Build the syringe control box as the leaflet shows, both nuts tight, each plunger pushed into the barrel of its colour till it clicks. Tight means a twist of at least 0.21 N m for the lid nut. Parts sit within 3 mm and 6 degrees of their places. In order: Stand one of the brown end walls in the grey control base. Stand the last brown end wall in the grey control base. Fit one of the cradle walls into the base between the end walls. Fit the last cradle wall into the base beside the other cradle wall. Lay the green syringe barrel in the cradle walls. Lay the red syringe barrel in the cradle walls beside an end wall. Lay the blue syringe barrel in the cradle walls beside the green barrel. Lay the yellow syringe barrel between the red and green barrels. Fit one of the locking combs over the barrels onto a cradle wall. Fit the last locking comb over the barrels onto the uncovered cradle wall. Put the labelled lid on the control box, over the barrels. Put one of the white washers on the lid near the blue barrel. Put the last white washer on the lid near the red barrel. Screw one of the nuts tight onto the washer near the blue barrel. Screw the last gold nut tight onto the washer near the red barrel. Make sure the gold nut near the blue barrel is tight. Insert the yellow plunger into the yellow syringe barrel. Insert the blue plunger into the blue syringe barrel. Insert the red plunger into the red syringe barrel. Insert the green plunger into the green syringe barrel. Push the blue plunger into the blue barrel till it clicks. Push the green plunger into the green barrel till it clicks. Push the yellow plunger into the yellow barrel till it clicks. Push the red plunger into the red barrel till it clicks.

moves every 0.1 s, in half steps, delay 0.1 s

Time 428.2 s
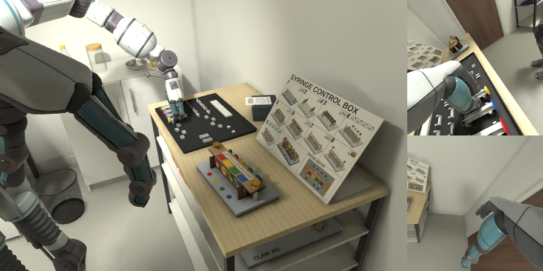C533 R464548310500600501599500487119t521486652i530630654m506630655e360554253 L455674563500600500460500592014t521460653i533426654m509426654e365545590

hold
L500492500
L500484500
L500478500
L500474500
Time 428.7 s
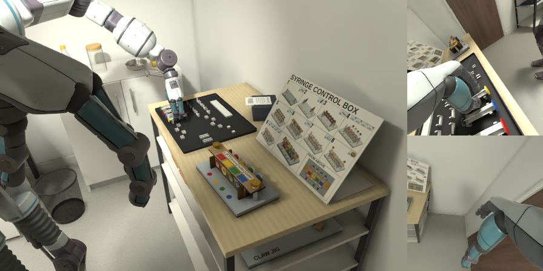C533 R464548310500600500599500487119t521486652i530630654m506630655e360554253 L455672563500600500460500592014t521460653i533426654m509426654e365544590

L500462500
L499446498
L503424489
L506414475
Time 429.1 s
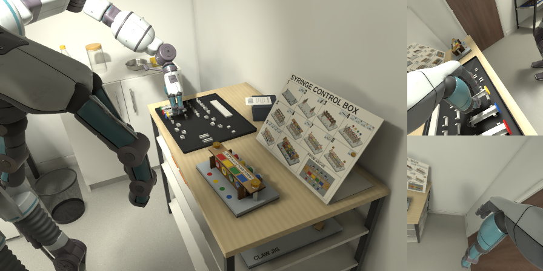C533 R464548310500600500599500487119t521486652i530630654m506630655e360554253 L455664563500600500460500592014t521460653i533426654m509426654e362539590

L514432445
L522462413
L527486396498498501500
L530494393
